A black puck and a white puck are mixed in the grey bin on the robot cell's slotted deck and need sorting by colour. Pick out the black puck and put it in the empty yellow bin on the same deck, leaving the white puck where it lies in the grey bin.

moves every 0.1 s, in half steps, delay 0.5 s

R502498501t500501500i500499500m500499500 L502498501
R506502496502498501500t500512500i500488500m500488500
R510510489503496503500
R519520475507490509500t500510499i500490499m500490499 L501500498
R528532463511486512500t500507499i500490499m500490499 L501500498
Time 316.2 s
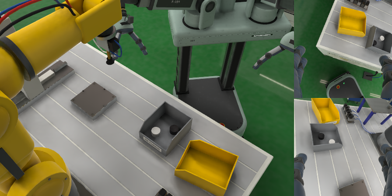C551 R479693467524563426422466447126t500425646i512574647m488574647e486663524 L609681423464585461411482542126t500575645i512426647m488426647e633640469

R538542452516480514500t500506500i500489500m500489500
R543550445517478517500t500506500i500488500m500488500
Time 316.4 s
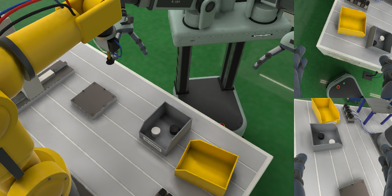C551 R479693467524563426422466446124t500429646i512570647m488570647e486663524 L609680423464585461411482542126t500575645i512426647m488426647e633640469

R546556442519474517500t500506500i500488500m500488500
R549558441517474517500t500507500i500488500m500488500
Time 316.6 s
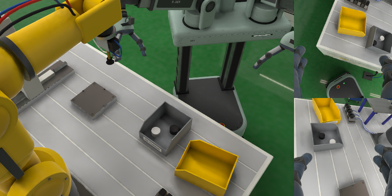C551 R481695466524564428424466444107t500437646i512561647m488561647e487663522 L609680423464585461411482542126t500575645i512426647m488426647e633640469

R549558441518472515500t500508500i500488500m500488500
R549558441519472513500t500509500i500488500m500488500
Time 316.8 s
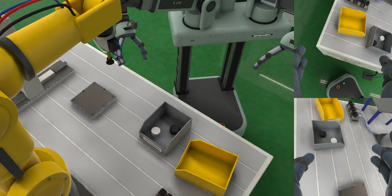C551 R484699462526569432429465439097t500441645i512555646m488555646e488664516 L609681422464585461411482542126t500575645i512426647m488426647e633640468

R548558443519470513500t500509500i500495500m500495500
R548560443519470513500t500509500i500495500m500495500
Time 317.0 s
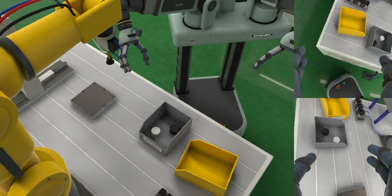C551 R488704457527574438436466431086t500445646i512548647m488548647e490666509 L609681422464585461411482542126t500575645i512426647m488426647e633640469

R547562445518470510500t500509500
R547564445518470510500t500501500i500498500m500498500
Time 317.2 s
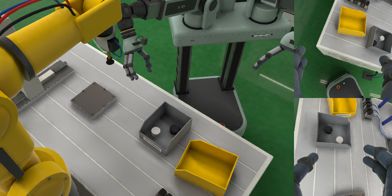C551 R492710452528578445444467424075t500449646i512541647m488541647e493668502 L609681422464585461411482542126t500575645i512426647m488426647e633640469

R548564447516468508500t500508499i500491499m500491499
R548564449517468506500t500505500i500499500m500499500
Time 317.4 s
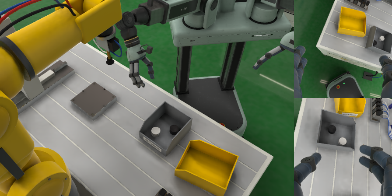C551 R497717445530584454455470416062t500456646i512535647m488535647e495670493 L609681422464585461411482542126t500575645i512426647m488426647e633640469

R545564452515470505500t500505500
R540562459513472505500t500502500
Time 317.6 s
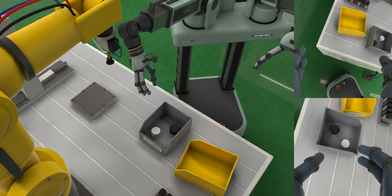C551 R501722440531587462464474411055t500461646i512533647m488533647e497673485 L609681422464585461411482542126t500575645i512426647m488426647e633640469

R532554469511476504500
R524542481510482501500
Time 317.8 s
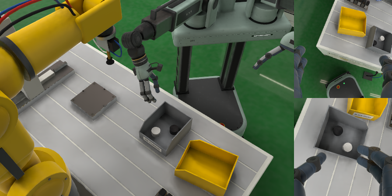C551 R505727437532589468471477407053t500461646i512531647m488531647e499676477 L609681422464585461411482542126t500575645i512426647m488426647e633640469

R514526490506490500500
hold
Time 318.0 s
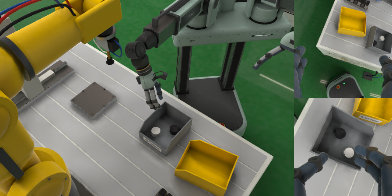C551 R509733433534591476480481404047t500466645i512530646m488530646e501680469 L609681422464585461411482542126t500575645i512426647m488426647e633640469

R503502499500498500500
hold
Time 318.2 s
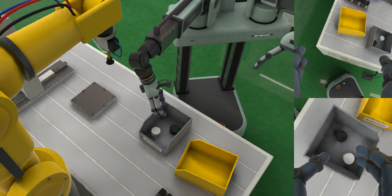C551 R512739430534592482489485402048t500466645i512531647m488531647e503684463 L609681422464585461411482542126t500575645i512426647m488426647e633640468

hold
hold
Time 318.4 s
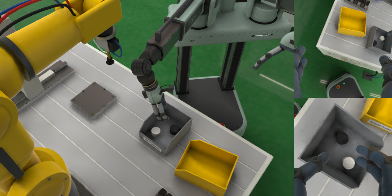C551 R513742428535593486493488401048t500467645i512532647m488532647e504686459 L609681422464585461411482542126t500575645i512426647m488426647e633640468

hold
hold
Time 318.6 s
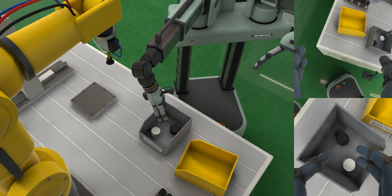C551 R514742428535593486493488401048t500467645i512532647m488532647e504686459 L609681422464585461411482542126t500575645i512426647m488426647e633640468

R502496501
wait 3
R505512498t500499500i500502500m500502500
R512532496
R522556493502502501500
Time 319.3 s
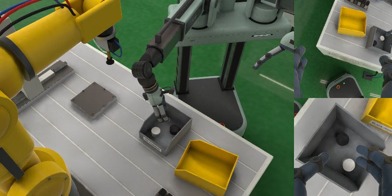C551 R514742428535593486493487401048t500467645i512532647m488532647e504686459 L609681422464585461411482542126t500575645i512426647m488426647e633640468

R527570490502504501500
R529576489
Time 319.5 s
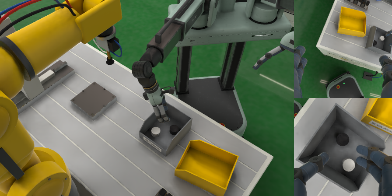C551 R514742428535593486494487401048t500467645i512532647m488532647e504686459 L609681422464585461411482542126t500575645i512426647m488426647e633640468

R529572489
R524560492500502500500
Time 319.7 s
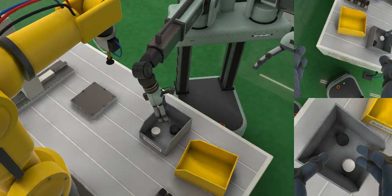C551 R514744428535593486494487401049t500466645i512533647m488533647e505688459 L609681422464585461411482542126t500575645i512426647m488426647e633640468

R520548492
R515536495
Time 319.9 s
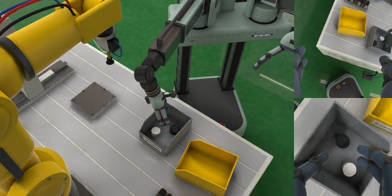C551 R517750427535593486493488401050t500466645i512533647m488533647e507693458 L609681422464585461411482542126t500575645i512426647m488426647e633640468

R512528496
R507516498
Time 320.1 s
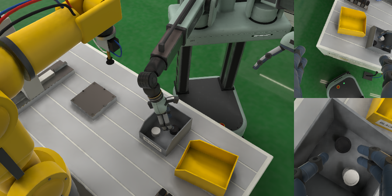C551 R519757426535593486492489401050t500466645i512533647m488533647e509699457 L609681422464585461411482542126t500575645i512426647m488426647e633640468

R504506499
hold
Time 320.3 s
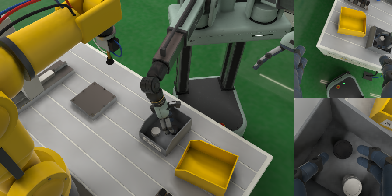C551 R521762425535593486491489401050t500466645i512533647m488533647e510703456 L609681422464585461411482542126t500575645i512426647m488426647e633640468

Rt500506500i500494500m500494500
Rt500512500i500488500m500488500
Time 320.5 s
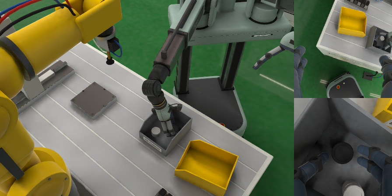C551 R522765425535593486491489401050t500466645i512533647m488533647e511705456 L609681422464585461411482542126t500575645i512426647m488426647e633640468

Rt500512500i500488500m500488500
Rt500502500i500499500m500499500
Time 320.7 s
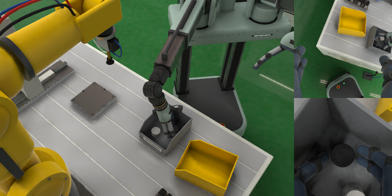C551 R523766425535593486491489401050t500466645i512533647m488533647e511706456 L609681422464585461411482542126t500575645i512426647m488426647e633640468

Rt500505498i500496498m500498499
Rt500511496i500491497m500493498
Rt500515494i500487496m500489496
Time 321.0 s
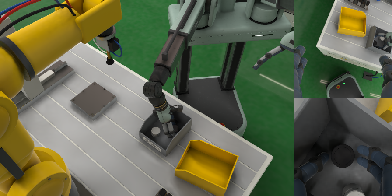C551 R523766425535593486491488401045t500469645i512531647m488531647e512706456 L609681422464585461411482542126t500575645i512426647m488426647e633640468

Rt500514495i500488497m500490497
Rt500515496i500486497m500489497
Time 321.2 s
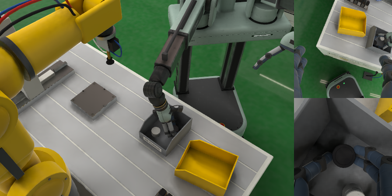C551 R523766425535593486491488401035t500474646i512526647m488525647e512706456 L609681422464585461411482542126t500575645i512426647m488426647e633640468

Rt500510498i500490498m500493499
hold
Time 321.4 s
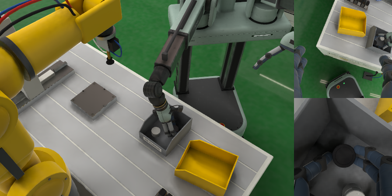C551 R523766425535593486491489401034t500474645i512526646m488525646e512706456 L609681422464585461411482542126t500575645i512426647m488426647e633640468

Rt500511497m500493498
R500496500
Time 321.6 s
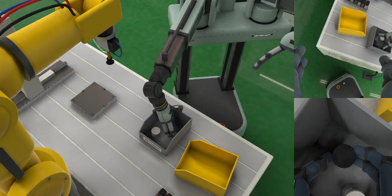C551 R523766425535593486491489401032t500475645i512526646m488524646e512706456 L609681422464585461411482542126t500575645i512426647m488426647e633640468

R497484501
R493468502
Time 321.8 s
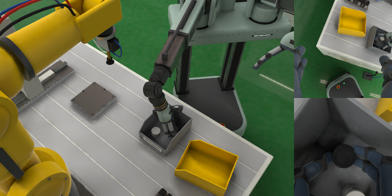C551 R523766425535593486491488401032t500475645i512525646m488524646e512706456 L609681422464585461411482542126t500575645i512426647m488426647e633640468

R490448505
R487430506
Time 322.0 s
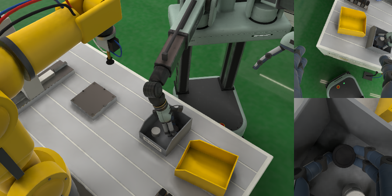C551 R523766425535593486491488401033t500475645i512525646m488524646e512706456 L609681422464585461411482542126t500575645i512426647m488426647e633640468

R492414497502508501500
R500404487503516503500
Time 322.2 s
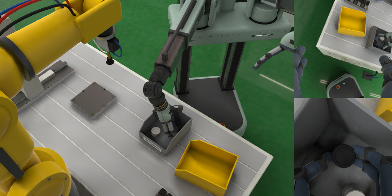C551 R523766425535593486491489401033t500475645i512525646m488523646e511706456 L609681422464585461411482542126t500575645i512426647m488426647e633640468

R516410472505532504500
R531426460506546506500
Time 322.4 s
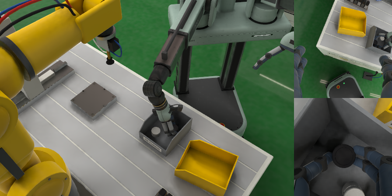C551 R522763425535593486491488401033t500475645i512525646m488523646e511702456 L609681422464585461411482542126t500575645i512426647m488426647e633640468

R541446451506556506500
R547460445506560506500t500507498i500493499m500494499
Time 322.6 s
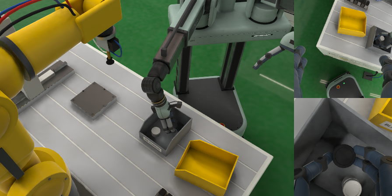C551 R520756425534593486491488401033t500475645i512525646m488523646e510696457 L609681422464585461411482542126t500575645i512426647m488426647e633640468

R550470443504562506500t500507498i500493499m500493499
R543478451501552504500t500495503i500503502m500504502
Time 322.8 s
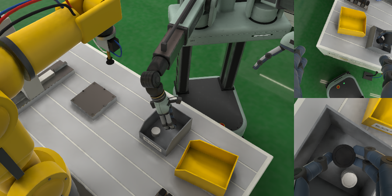C551 R521748424533593485485489402032t500475645i512525646m488523646e512689456 L609681422464585461411482542126t500575645i512426647m488426647e633640468

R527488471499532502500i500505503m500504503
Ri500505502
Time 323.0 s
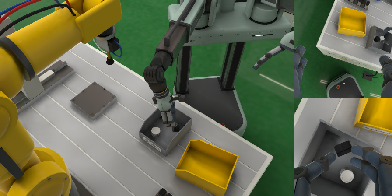C551 R523742420528594482470491405017t500484643i512518645m488518644e517684453 L609681422464585461411482542126t500575645i512426647m488426647e633640468

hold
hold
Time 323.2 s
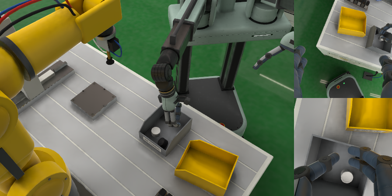C551 R527739415523595480453492412011t500487642i512515644m488515644e523682450 L609681422464585461411482542126t500575645i512426647m488426647e633640468

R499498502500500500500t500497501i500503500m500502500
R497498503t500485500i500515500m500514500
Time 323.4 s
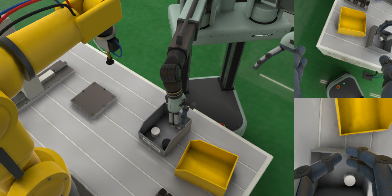C551 R531737411518596477440492420012t500486643i512515645m488516645e527680449 L609681422464585461411482542126t500575645i512426647m488426647e633640468

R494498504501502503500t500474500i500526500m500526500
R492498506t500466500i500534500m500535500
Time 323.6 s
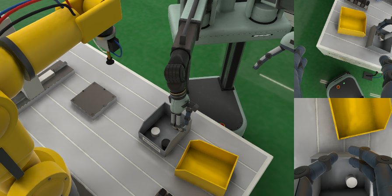C551 R532737410517596476438492422019t500482645i512518646m488518647e528680448 L609681422464585461411482542126t500575645i512426647m488426647e633640468

R491498507501502504500t500462500i500532500m500537500
R488498509500502506500t500475500i500525500
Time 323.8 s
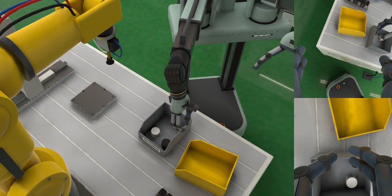C551 R532737410517596476438492422020t500481645i512518646m488518647e528680449 L609681422464585461411482542126t500575645i512426647m488426647e633640468

R488500511499502508500i500516499m500514498
R485500512499504508500t500495499m500505499
